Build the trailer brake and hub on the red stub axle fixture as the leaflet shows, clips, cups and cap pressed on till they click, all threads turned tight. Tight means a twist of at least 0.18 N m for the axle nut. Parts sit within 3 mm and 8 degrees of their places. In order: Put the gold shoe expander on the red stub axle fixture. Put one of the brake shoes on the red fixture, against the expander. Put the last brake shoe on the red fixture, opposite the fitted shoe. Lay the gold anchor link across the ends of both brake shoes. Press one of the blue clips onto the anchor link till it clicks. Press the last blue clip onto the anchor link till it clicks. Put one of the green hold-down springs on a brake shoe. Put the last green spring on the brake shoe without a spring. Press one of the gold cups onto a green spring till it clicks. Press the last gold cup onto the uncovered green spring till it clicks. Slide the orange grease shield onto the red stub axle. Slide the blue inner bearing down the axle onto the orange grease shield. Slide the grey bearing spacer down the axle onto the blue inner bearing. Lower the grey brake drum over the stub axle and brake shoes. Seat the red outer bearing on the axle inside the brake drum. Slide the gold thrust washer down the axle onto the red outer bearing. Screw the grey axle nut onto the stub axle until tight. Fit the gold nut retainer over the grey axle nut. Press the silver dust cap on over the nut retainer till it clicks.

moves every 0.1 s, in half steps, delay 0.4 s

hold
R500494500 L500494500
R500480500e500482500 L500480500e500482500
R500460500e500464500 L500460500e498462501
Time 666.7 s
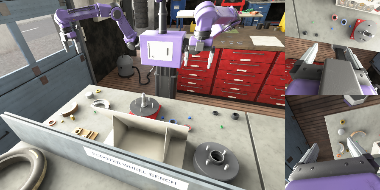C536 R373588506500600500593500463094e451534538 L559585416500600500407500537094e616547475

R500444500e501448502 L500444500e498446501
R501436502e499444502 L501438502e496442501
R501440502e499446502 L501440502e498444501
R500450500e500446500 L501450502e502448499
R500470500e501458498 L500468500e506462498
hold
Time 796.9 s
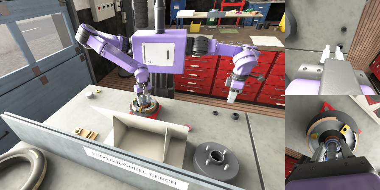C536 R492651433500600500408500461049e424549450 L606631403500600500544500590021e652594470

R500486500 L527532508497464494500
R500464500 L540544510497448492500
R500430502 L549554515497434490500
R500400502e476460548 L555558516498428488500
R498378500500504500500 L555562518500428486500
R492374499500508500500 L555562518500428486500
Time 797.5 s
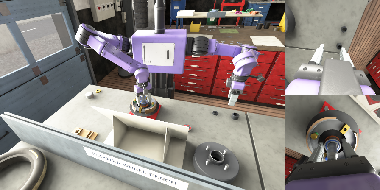C536 R492651433500600499408500461059e424548451 L609634403502600500533500594055e652596474

R458404500502516500500 L549558517502432488500
R421444501502522500500 L542552514503440490500
R385482502502526502500 L530548512501460494500
R367502501502528502500e410542592 L517542508501480496500
R361512500502528502500 L507528505500494498500
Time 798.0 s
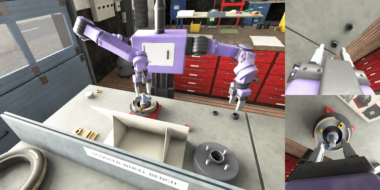C536 R491629433501600499407500464059e419538463 L620647407511599502482500598055e652598481

R361514502500528502500
R361516502500526502500
R361516502500526502500
R361516502500526502500 L500500500
R361516502500526502500e459598595
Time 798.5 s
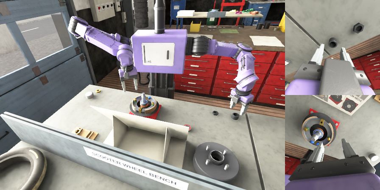C536 R467626433501600500402501482059e401547483 L625656409513599506460500592055e652598482

R363516501502526502500e469604583
R371516500502524502500e480604570
R395512501503520504500e487588550
R424510503501516504500e499562533
R456506502
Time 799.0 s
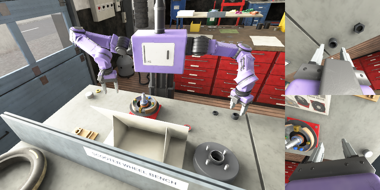C536 R442628433501600499400501498059e391561500 L625656409514599506461500592055e652598482

hold
hold
hold
L502514502
L505530503
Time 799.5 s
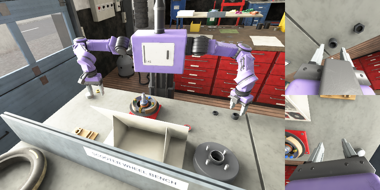C536 R421630433501600500401501512059e389578511 L625656409514599506461500592055e652598482

L507548505
L507556505
R500500500 L507552505
L507544503
L504528501
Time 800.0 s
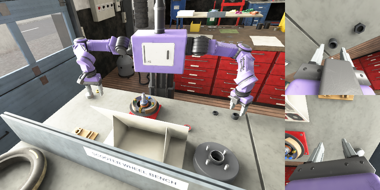C536 R421631433500600500401500512059e389578511 L625658409514599506461500592055e651598483

hold
hold
L500500500500500500460
L500500502500500500460
L500500502500500500460
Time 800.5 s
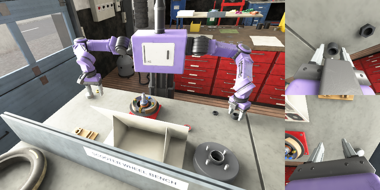C536 R421631433500600500401500512059e389578511 L627668410514599506461500592055e651599483

L500498500500500500490
L500498500500500500490
L500498500500500500490
hold
hold
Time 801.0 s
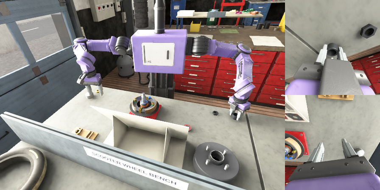C536 R421631433500600500401500513059e389578511 L627668410514599506461500592036e651599483

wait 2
L496484499
L488468498
L459450496500498500500e503492479
L424442495500496500500
L392446493500494500500
L372454494500494500500
L364462493502492500500
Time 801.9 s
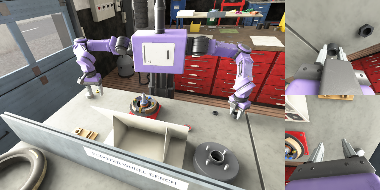C536 R421630433500600500401500512059e389578511 L625664410514599506460500592036e651598482

L362466493500492500500
L362466495500492502500
L360466496500494502500
L361464502500494502500
L359464506500494502500
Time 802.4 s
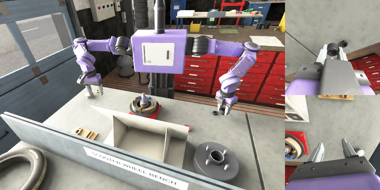C536 R421631433500600500401500513059e389578511 L603655408514599506457500590036e653592468

L361464514500492502500
L362464522500492502500
L365464529500492502500e393434404
L366464535500492502500e387442417
L366464541500492502500e383448428
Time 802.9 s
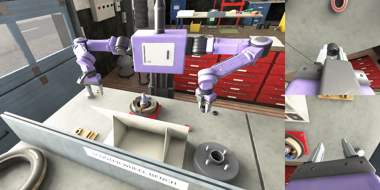C536 R421631433500600500401500512059e389578511 L574648408514599507452501588036e643575439

L367464543500492502500e376450439
L367464545500492502500e372452452
L367464545500492502500e369458462
L367464545500492502500e367462474
L365464545500492502500e368466484
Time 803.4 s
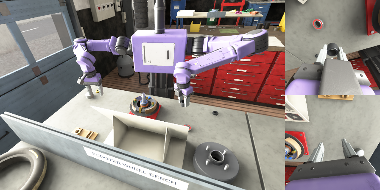C536 R421631433500600500401500512059e389578511 L546641415514599508447501585036e621561418

L367464545500492502500e370470494
L367464545501492504500e371476504
L369464543501492504500e376480511
L375468542501492504500e383486519
L402480532500494502500e409494517
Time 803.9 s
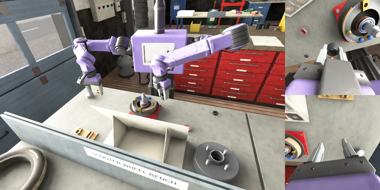C536 R421631433500600500401500512059e389578511 L519633424514599508443501582036e593552411

L434496521e439502513
L467504509e470506504
hold
hold
L500498500
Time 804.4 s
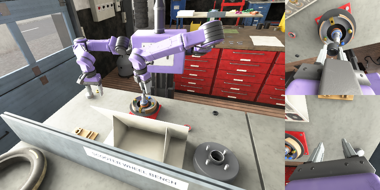C536 R420631433500600500401500512059e389578511 L494628433513599509439501579036e568548413

hold
L498500500
L500508500
L502520498
L502534498
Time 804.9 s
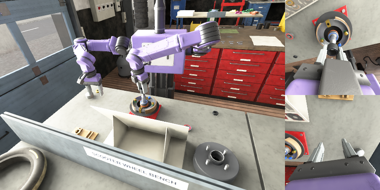C536 R421631433500600500401500512059e389578511 L492628433512599509439500579036e564548413

L502544498
L500554500e488530490
L500560500e488534488
L500558502e486534490
L502550500e489528492
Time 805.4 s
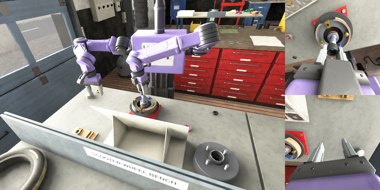C536 R421631433500600500401500513059e389578511 L492633433512599509439500579036e563550413

L500538500
L500528500
L500518500
hold
hold
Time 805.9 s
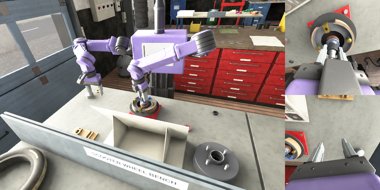C536 R421631433500600500401500513059e389578511 L492643433512599509439500579036e561556411

hold
R493500507 L502502500500498500513
R484500518 L502500500
R467500537 L502488500
R451500555 L500470500500500498500
R441500567 L500438500e511470508
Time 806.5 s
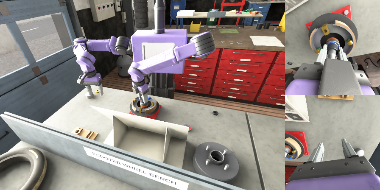C536 R421631433500600500401500512059e389578511 L492646433512599509439500579036e560557410

R439500571 L500410500e520456513
R450500560 L504390499498500502500e533446516
R465500541 L514386496497500507500e545442518
R481500523 L547418487493500509500e578454509
L582460478490500512500e609472501
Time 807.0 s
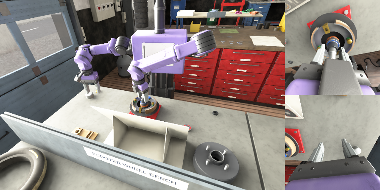C536 R414631441500600499401500513059e391594520 L492642433512599509438500578049e561555411

L607494471490500514500e631492496
L611508470490500514500e633502499
L592510477493500509500e609508503
L565510485495500505500
R498500500 L533506493
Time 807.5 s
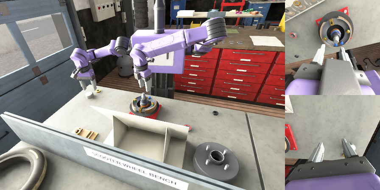C536 R406631450500600499401500513059e396604528 L497623431507600506438500578049e573545413

L514502496498500500500
hold
hold
hold
hold
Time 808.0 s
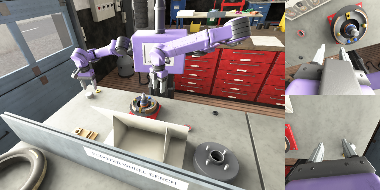C536 R407631449500600500401500512059e396604528 L515624427500600500438500578049e594546414

hold
B503500505
B511500519
B523501540
R501500492502500500500 B532502560
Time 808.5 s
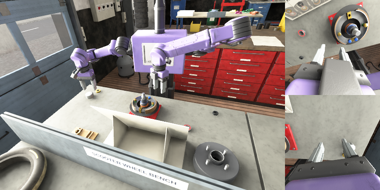C536 R406631449500600500401500513059e396604528 L515624427500600500438500578049e595546414

R502502486 L503504488 B537503572
B535503568
B528502556
B516502535
R497496514
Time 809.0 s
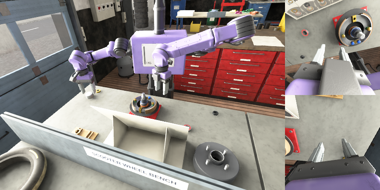C536 R409630435500600499400500505059e393604512 L519624420500600499433501574049e600546412

R495498514 L495496512
hold
hold
hold
L502502496
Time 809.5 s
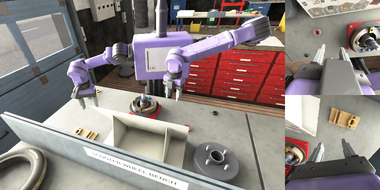C536 R420631405500600501401500490059e392603480 L531625408500600500422500562049e611546413

hold
hold
hold
hold
hold
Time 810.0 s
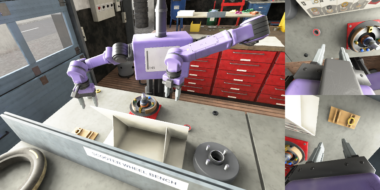C536 R419631406500600500400500490059e392603481 L531625408500600500422500563049e611546413

hold
R516500499500506500463 L507502489500508500473 B500500500
R534500499502512500500 L514504473498520502500
R571500494504526500500 L528510446498538502500
R599500488506536500500 L542516421498556504500e548556496
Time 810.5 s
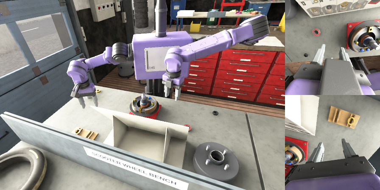C536 R419631406500600500400500490059e392603481 L530625408500600500422500563049e611546413

R626502486506546500500 L552520404498568504500e554570496
R635502487506550498500 L556522396498574506500e554576498
R639502487506552496500 L557522394496576506500e548570502
R637500489506552496500 L556522396496576506500e536568501
R637502487506550496500 L555520394498578506500
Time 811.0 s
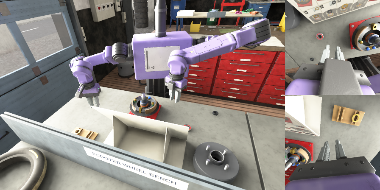C536 R431631405500600502400500505022e389592472 L535626399499600499439500579022e618554412

R639502487506550494500 L557520394498578504500
R642502485504550494500 L557520394500578506500
R644500485505552492500e591416393 L556522396500576506500e503550492
R642500481505552492500e596434399 L554522396500576506500e493550487
R640500477505552492500e602448406 L554520396500578506500e481546480
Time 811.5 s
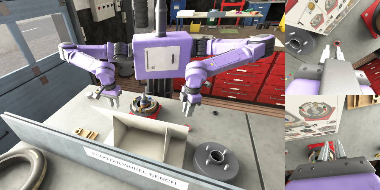C536 R459631402502600507409498541022e395561448 L546631377494600500489499599022e626568412

R639502467505552492500e607458414 L554520396500578506500e470540476
R636502459505554492500e609468422 L554520396502578506500e458536473
R633500444503554490500e608480432 L554520396502578504500e444534467
R628500436503554490500e605488440 L554520396502576504500e429532462
R622500426501552490500e605498446 L550518406502572502500e419528461
